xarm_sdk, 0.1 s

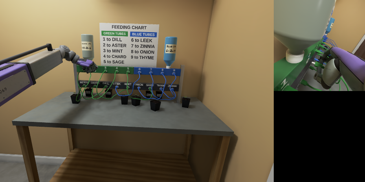R 841 169 224, 44 -7 -89, 37 -89 26, 0, tips 17 36 104, 20 59 105, 7 32 69, -7 29 64, -17 29 63. Base. Camera 27 -548 402, 88 39 -28, 42 -91 3
arm.set_servo_cartesian([841.1, 169.2, 223.9, 164.0, -21.5, 28.6])
arm.set_gripper_position(0)
arm.move_thumb(17.3, 36.1, 103.6)
arm.move_index(19.8, 59.2, 104.7)
arm.move_middle(6.6, 32.1, 69.2)
arm.move_ring(-7.3, 29.3, 63.6)
arm.move_little(-16.9, 29.1, 63.3)
base.move(0.0, 0.0, 0.0)

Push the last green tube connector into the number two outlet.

arm.set_servo_cartesian([845.5, 170.8, 223.6, 163.9, -21.9, 29.1])
arm.move_thumb(18.7, 45.0, 98.5)
arm.move_index(21.1, 47.6, 97.6)
arm.move_middle(6.6, 32.0, 69.6)
arm.move_ring(-8.2, 28.2, 62.7)
arm.move_little(-15.3, 29.9, 63.6)
base.move(0.2, 0.1, 0.0)
